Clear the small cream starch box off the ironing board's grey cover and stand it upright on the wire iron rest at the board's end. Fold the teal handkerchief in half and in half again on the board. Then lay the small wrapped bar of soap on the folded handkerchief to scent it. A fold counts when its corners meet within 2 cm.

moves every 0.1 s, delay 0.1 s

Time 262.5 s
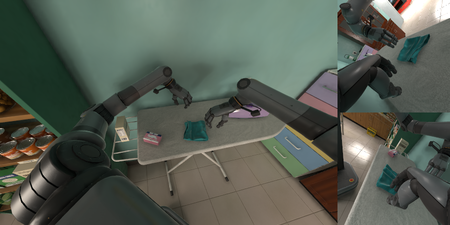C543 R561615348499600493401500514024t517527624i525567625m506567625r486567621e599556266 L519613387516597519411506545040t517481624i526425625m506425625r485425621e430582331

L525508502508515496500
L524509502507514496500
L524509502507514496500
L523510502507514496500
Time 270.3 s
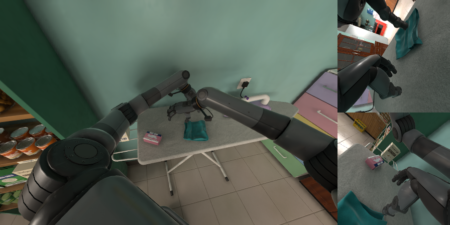C543 R514615359487597519402484514075t517501624i528592625m506593624r483592621e587559274 L544622390541587527444500583040t517481624i526425625m506425625r485425621e453585336

R522503497495500500500t500510500i499489500m500489500r501490500
R528504498494500500500t500510500i499488500m500488500r501489500e506500496
R528504498493500500500t500510500i499488500m500488500r501489500
R527503497493500500500t500509500i500495500m500495500r500495500
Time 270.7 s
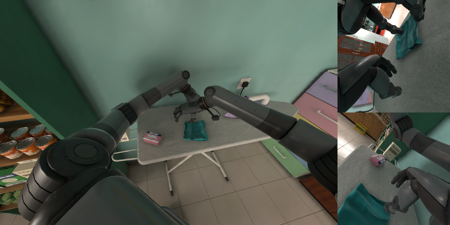C543 R522616358487598513402485515058t517509624i527583625m506583624r484584621e589560272 L544622390541587527444500583040t517481624i526425625m506425625r485425621e453585336

R526504497493499500500t500507500i500496500m500495500r500495500
R526503497493499499500t500506499i500495499
R526504497494500499500t500499500i500498500m500498500
R526504497494500500500t500503500i500498500m500499500
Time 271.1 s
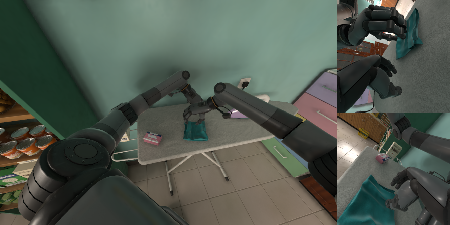C543 R535618356488599502402487515040t517519624i526574624m506575624r485576621e590561272 L544622390541587527444500583040t517481624i526425625m506425625r485425621e453585336

R525505498494499500500t499500500i500501500
R516509499496499500500t500501500i500501500e495500503
R505515500498500501500
R501515502500500502500
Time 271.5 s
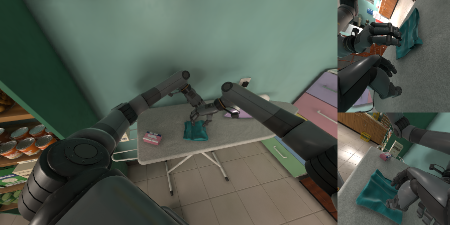C543 R543621355487599495402488515039t517519624i526575624m506575624r485576621e589561272 L544622390540587527444500583040t517481624i526425625m506425625r485425621e453584336

R500514501500500502500
R500510501501500502500
R500508500
R500505500500500501500
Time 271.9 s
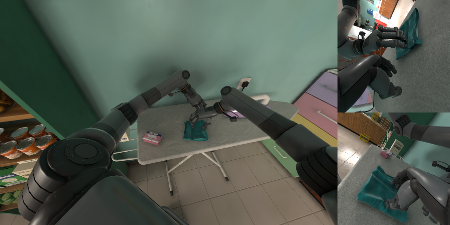C543 R543627356484599496402485515040t517519624i526575624m506575624r485576621e587565273 L544621390540587528444500583040t517481624i526425625m506425625r485425621e453585336

R500503500500500501500
hold
R499503500500500501500
hold
hold
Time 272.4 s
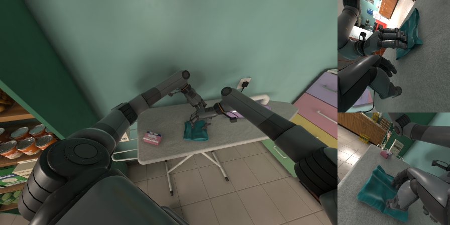C543 R543627356483598496403484515040t517519624i526575624m506575624r485576621e587566273 L544621390541587528444500583040t517481624i526425625m506425625r485425621e453585336

R499503499500500498500t499496500i500503500m500503500r500502500
R500503499499500496500t499490500i501508500m500509500r499508500
R501503500499500496500t500483499i501512500m500513500r499512500
R503503500t500481499
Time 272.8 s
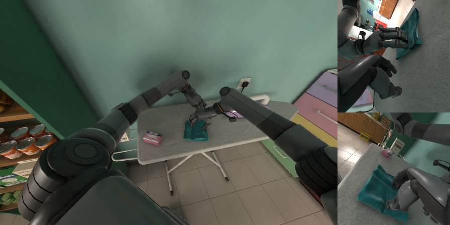C543 R543627356487599495402487516048t517516623i527580625m506580624r484581621e587565273 L544621390541587528444500583040t517481624i526425625m506425625r485425621e453585336

R505503499500500499500t500482499
R506503499t500486499 L501500500
R505503499
R505503499500500499500
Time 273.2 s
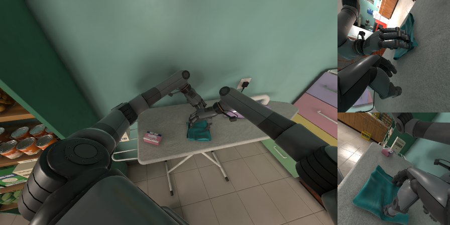C543 R544627356488599495402489515069t517502623i527587625m506588624r484588621e587565273 L544621390541587528444500583040t517481624i526425625m506425625r485425621e454585336

R505503499t500502501i500498500m500499500r500496500
Rt500510501i500495500m500498500r501494500
Rt500515501i499492500m500496500
Rt500514500m500496500r500496500
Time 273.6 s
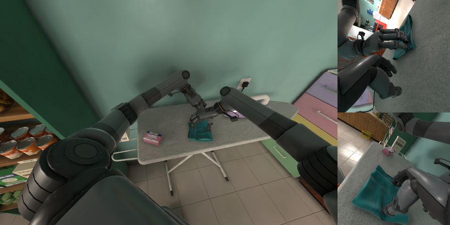C543 R546627356490599495402491515065t517504624i527584625m506587624r484583621e587564273 L544621390541587528444500583040t517481624i526425625m506425625r485425621e453585336

R500503500t500510500i500496500m500496500r500496500
Ri500497500m500496500r500495500
Rm500496500r501494500 L500500501
Rt500502500m500496500 L500500500
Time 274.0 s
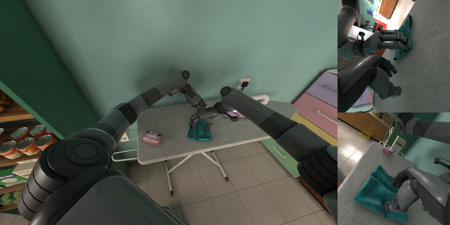C543 R546627356490599495402491515053t517512624i526579625m506583624r485579621e587564273 L544621390540587528444500583040t517481624i526425625m506425625r485425621e453585336

Ri500499500r500496500 L500500500
R500502499i500499500
Rm500499500r500498500
Ri500499500m500499500
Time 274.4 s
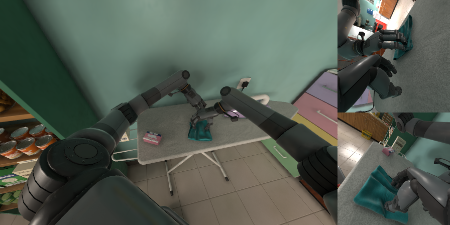C543 R546627356490599495402491515050t517512624i526577625m506579624r485574621e587564273 L544621390540587528444500583040t517481624i526425625m506425625r485425621e453585336

Rr500499500
Rt500501500i500501500r500500499
R501503499500501502500t500496500i501506500m500505500r499508500
R503503499t500490500i501514500m500513500r499515501
R504503499500500502500t500487500i502516500m500515500r498517501
R504503499t500486500m500511500r499515499
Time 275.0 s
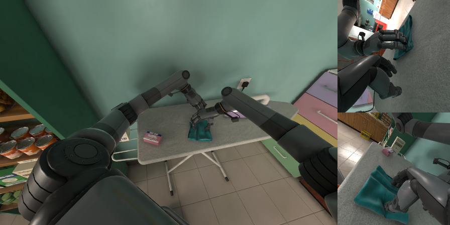C543 R546627356488599495402489516056t517511624i527583625m506584625r484580622e588565272 L544621390541587528444500583040t517481624i526425625m506425625r485425621e454585336

R505504499499500500500t500486499
Rt500487498
Rt500488498r500501500 L500501501
R504504499t499489498 L501501500
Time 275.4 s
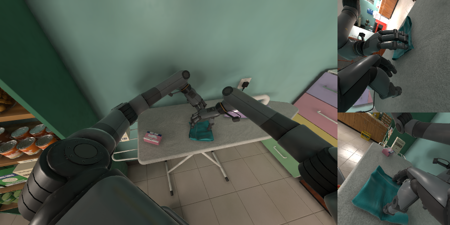C543 R547627356488599495402489516076t517502624i528594625m506595625r483595621e588565273 L544621390541587528444500583040t517481624i526425625m506425625r485425621e454585336

L501500500
R502503499
L500500501
Rt499496499
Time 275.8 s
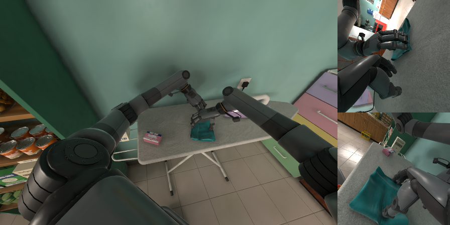C543 R547627355488599495402489516083t517495623i528595625m506595625r483595621e588565272 L544621390541587527444500583040t517481624i526425625m506425625r485425621e454585336

R502502500t500497499
R502499500t500498499
R501495500
R499490500t499500500 L501500500
R497486500t500503501
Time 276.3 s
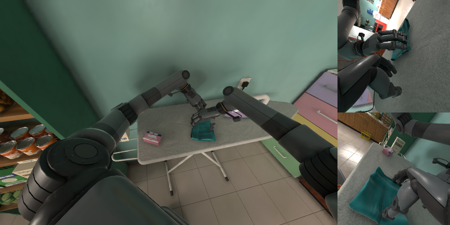C543 R548627355488599494402489516084t517494622i528595625m506595625r483595621e588565272 L544621390541587527444500583040t517481624i526425625m506425625r485425621e453585336

R494482500t500505501e502489501
R488482502502500500500
R479487504505500500500
R472493504507501500500
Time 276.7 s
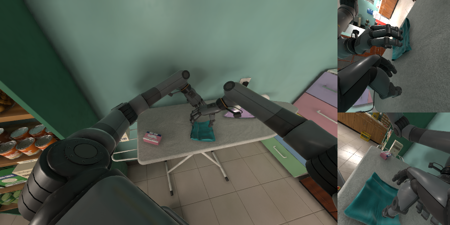C543 R545620356488599496402488516081t517497623i528595625m506595625r483595621e589561272 L544621390540587528444500583040t517481624i526425625m506425625r485425621e453585336

R469495504508501500500
R468495504508500500500
R468495504508500500500e498495501
R468496504509501500500e498495502
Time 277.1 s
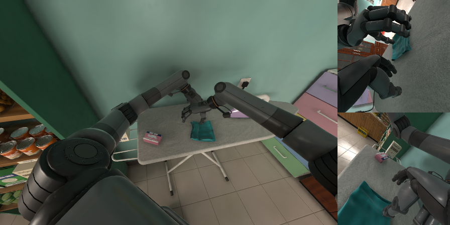C543 R532617358488599506402487515080t517498623i528595625m506595625r483595621e590560272 L544621390540587528444500583040t517481624i526425625m506425625r485425621e453585336

R469495504509501500500e496497504
R474496503507500501500e495498504
R486498502
hold
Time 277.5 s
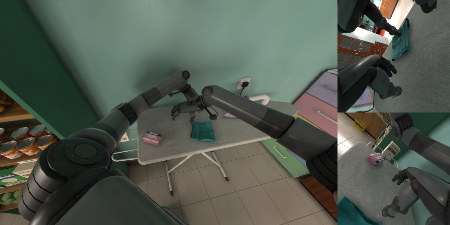C543 R520615360488598517402486514080t517498623i528595625m506595625r483595621e588559273 L544622390540587527444500583040t517481624i526425625m506425625r485425621e453585336

R501500500 L500500500
hold
hold
R491500495499501499500i500501500m500501500r500501500 L500495500
